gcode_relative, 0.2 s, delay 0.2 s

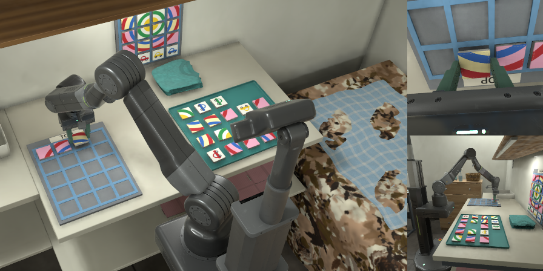R 606 207 41, 0 1 -100, 1 100 1, 50. Base. Camera -678 526 1473, 57 -37 -74, -47 -88 7

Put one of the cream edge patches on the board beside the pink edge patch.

G91 G1 X0.2 Y0.1 Z-6.3 A0.0 B0.0 C0.0 S46.7
